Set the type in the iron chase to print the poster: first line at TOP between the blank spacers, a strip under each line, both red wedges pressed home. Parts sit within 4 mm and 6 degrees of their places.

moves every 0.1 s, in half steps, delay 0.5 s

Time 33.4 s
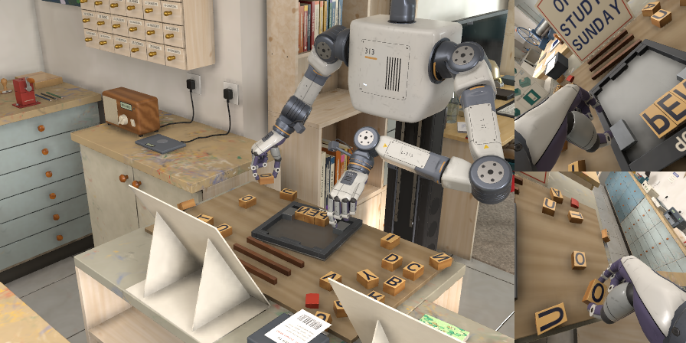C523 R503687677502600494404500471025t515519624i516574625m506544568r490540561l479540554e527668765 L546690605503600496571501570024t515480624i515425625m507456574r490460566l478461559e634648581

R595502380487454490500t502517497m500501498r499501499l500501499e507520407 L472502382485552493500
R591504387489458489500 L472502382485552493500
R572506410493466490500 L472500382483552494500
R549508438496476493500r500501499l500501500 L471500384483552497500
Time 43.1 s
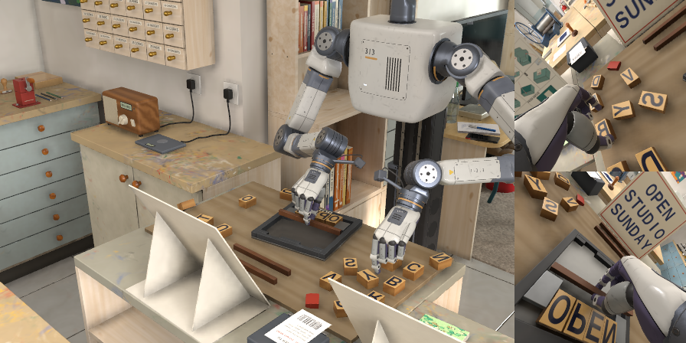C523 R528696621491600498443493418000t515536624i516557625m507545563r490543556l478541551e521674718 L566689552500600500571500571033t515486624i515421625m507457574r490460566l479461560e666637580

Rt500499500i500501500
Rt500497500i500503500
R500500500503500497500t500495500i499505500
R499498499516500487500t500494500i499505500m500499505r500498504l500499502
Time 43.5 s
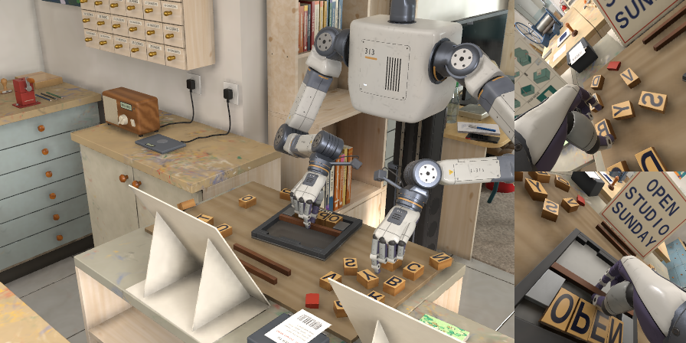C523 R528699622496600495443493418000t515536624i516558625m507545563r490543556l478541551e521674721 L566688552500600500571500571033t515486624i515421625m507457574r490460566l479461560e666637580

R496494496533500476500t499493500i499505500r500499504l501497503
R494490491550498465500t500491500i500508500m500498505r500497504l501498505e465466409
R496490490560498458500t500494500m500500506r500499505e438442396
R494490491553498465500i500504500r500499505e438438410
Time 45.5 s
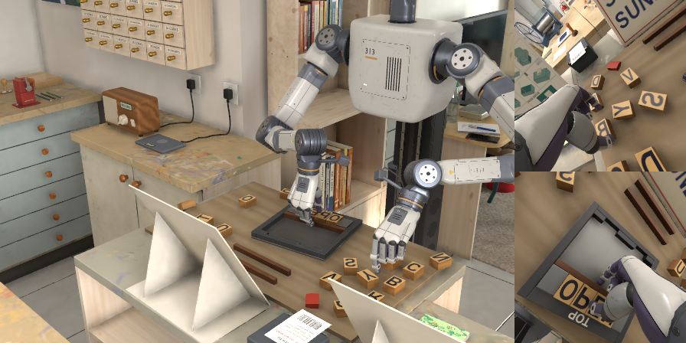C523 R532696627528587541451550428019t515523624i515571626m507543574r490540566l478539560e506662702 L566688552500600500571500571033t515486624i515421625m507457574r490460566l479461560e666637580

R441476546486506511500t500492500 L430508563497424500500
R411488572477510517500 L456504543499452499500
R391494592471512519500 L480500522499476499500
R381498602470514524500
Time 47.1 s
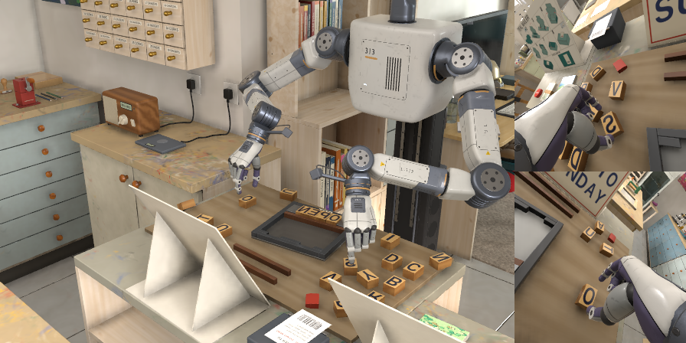C523 R484690663500600500430499429033t515514624i515580626m507543574r490540566l478539560e493641764 L548691569500600500508500600033t515486624i515421625m507457574r490460566l479461560e633658590

hold
L500506500
L501514501
L503526500
L503534500e506504503
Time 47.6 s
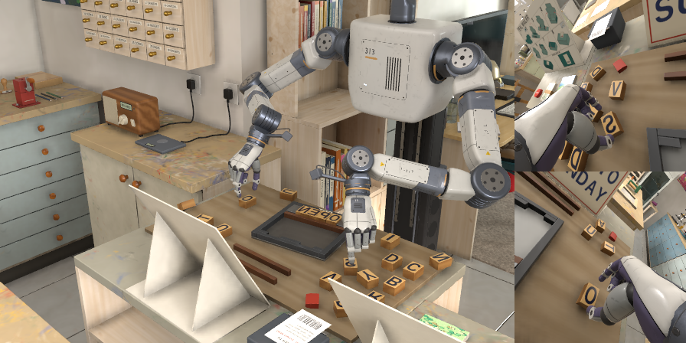C523 R484691663500600500430500429033t515514624i515580626m507543574r490540566l478539560e493642764 L548691569500600500508500600033t515486624i515421625m507457574r490460566l479461560e633658590

L501530499
L500518500t500495500i500505500
L500508500
L499504501t500495500i500505500
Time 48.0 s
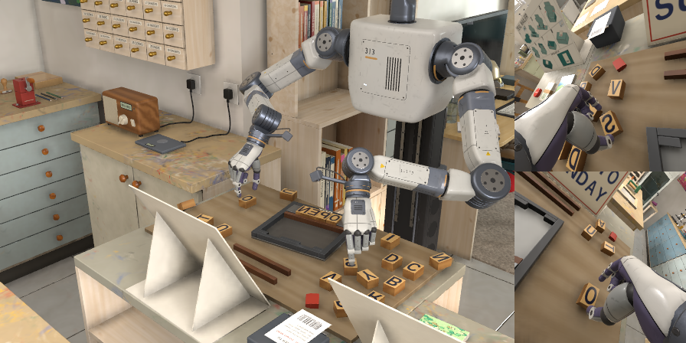C523 R484691663500600500430500429033t515514624i515580626m507543574r490540566l478539560e493642764 L549693569500600500508500600033t515486624i515421625m507457574r490460566l479461560e633658590

L500502500t500496500i500506500
Lt500497500i501504500
L500498500t501491499i502510498m500500498r500499498l500499498
L500490500t501484497i502516496m500500497r500500497l501500497
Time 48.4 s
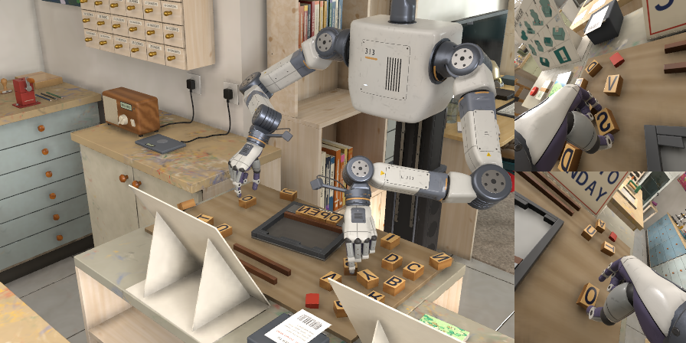C523 R484691663500600500430500429033t515514624i515580626m507543574r490540566l478539560e493642764 L549698569500600500508500600028t515483624i515424625m507457574r490460566l479461560e634659591

L500468503t501483496i502517496m500500497r500500497l501499497
L498450507500502500500t501481496i501517496m500500497r500500497l501499497
L495450532500512500500m500500497r500500497
L489462563500524500500i502517496m500500497r500500497l500500498
L483480606500540500500m500500497r500500497l500500498e497504506
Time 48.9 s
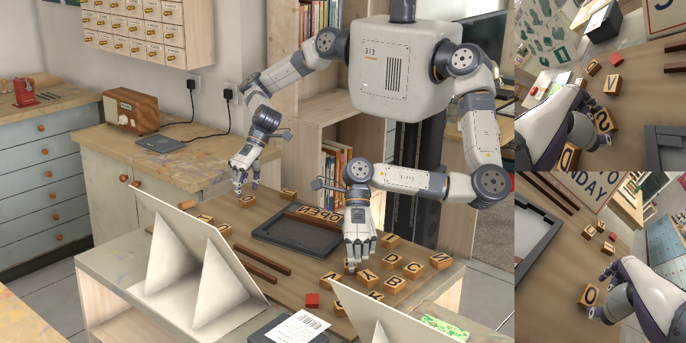C523 R484691663500600500430500429033t515514624i515580626m507543574r490540566l478539560e493642764 L549698569500600500508500600026t515482625i515427625m507457573r490459565l478461558e634659591

L480494634500552500500e494510511
L478502641500554500500m500500497r500499497l500499498e491514517
L481506627500550500500e486516520
L487506588500534500500e488510514
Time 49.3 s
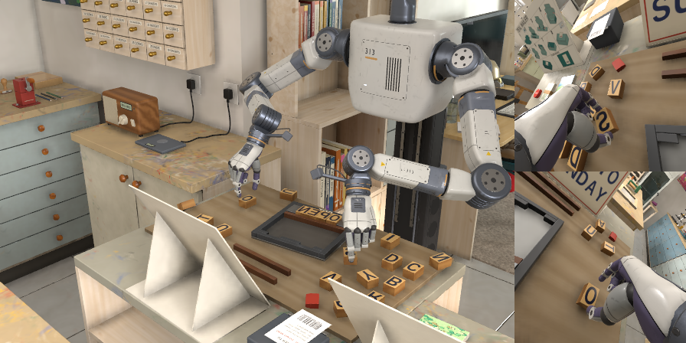C523 R484691663500600500430500429033t515514624i515580626m507543574r490540566l478539560e493642764 L548689573500600500513500599025t515482624i514427625m507457569r490460561l479460555e633658590

L494508548501520499500m500499498r500499499l500499499
L497504517
L499502504
Lm500499499r499499499
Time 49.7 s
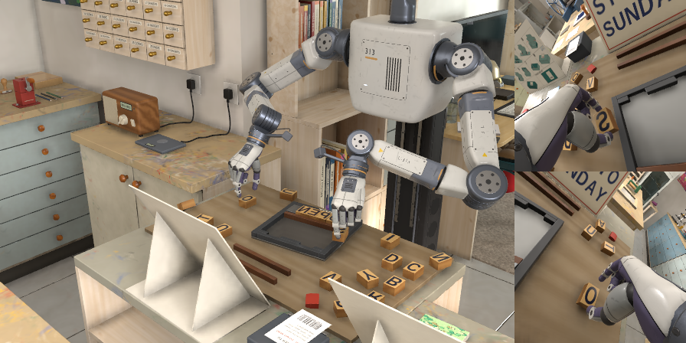C523 R484691663500600500430500429033t515514624i515580626m507543574r490540566l478539560e493642764 L544688599500600499546501589025t515482624i515427625m507456565r490459558l479460553e631661593

hold
hold
R500506500 L499502499
R500514500 L499506499501500501500
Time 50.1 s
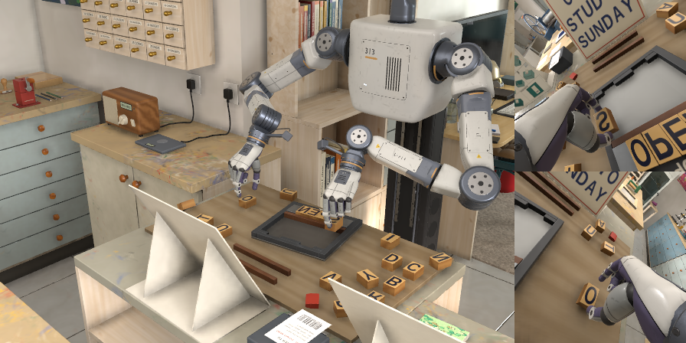C523 R484691663500600500430500429033t515514624i515580626m507543574r490540566l478539560e493642764 L543689608500600500557500582025t515482624i515427625m507456563r490458557l478458551e630662594

R500526500 L499516499
R499532501 L500524500
R500528503 L501528499
R500518503t500506500i500495500 L503526497
R500510500 L504516496
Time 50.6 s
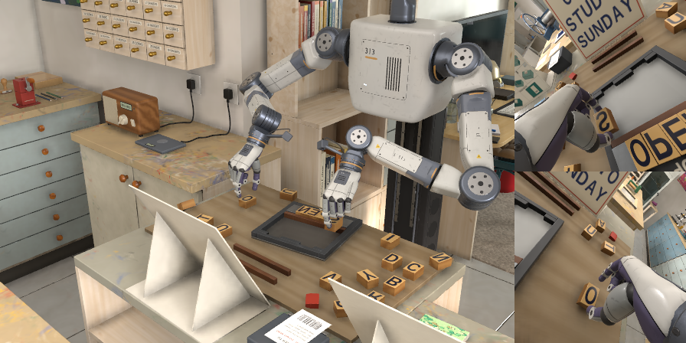C523 R484692663500600500430500429033t515514624i515580626m507543574r490540566l478539560e493642764 L543690608500600500557500582026t515482624i515427625m507455562r490457556l478458551e630662594

Ri500495500 L504508496t501486498i501513498
Rt500499500 Lt500495499i500504499
Rt501506499i501493499m500500499r500500499l501500499 L500500500t500501500i500499500
R500498500t501513498i501487498m500500497r500500497l501500497 L499496501t500503500i500497500
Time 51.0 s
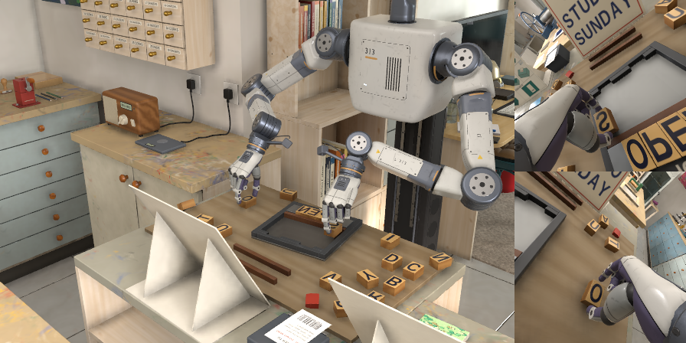C523 R484698663500600500430500429031t515515624i515579626m507543574r490540566l478539560e495644765 L543695608500600500557500582026t515482624i515427625m507455562r490457556l478458551e632663595

R501490499t502518496i502483496 L501490501t500503500
R506468494t501517497m500500497r500500497l501500497 L511478497500502500500
R516448482500496500500t501518496i502482496m500500497r500500497l501501497 L531472492500504500500t500502500i500497500m500501502r500501502l500501501
R539448451500492500500m500500497r500500497 L570480483500510500500m500502507l501502503
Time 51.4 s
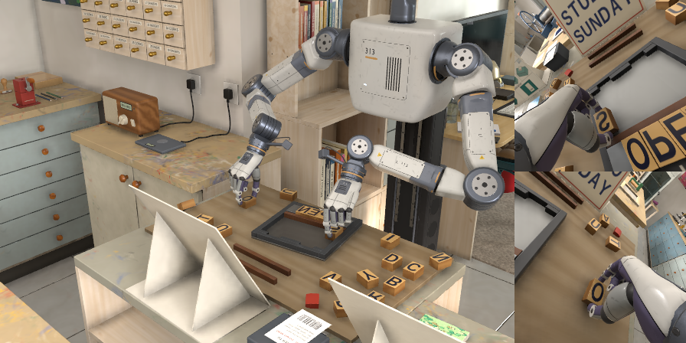C523 R484698663500600500430500429026t515518624i515575626m507543574r490540566l478539559e495644764 L543696607500600500557500582027t515482624i514426625m507455562r490457556l478458551e633663595

R563460419500488500500m500500497r500500497l500500498 L609492475500516500500m500502507r500502506l500501503e626450464
R588478392501484499500m500500497r500500497l500500498 L636500468500518500500i500498500m500501507r500501504l501501505e662422463
R595492383500482500500 L639502468500520500500m500500505e666398470
R586502394500484500500m500500497r500501498l500501498 L609502475500516500500m500499504r500500502l501501504
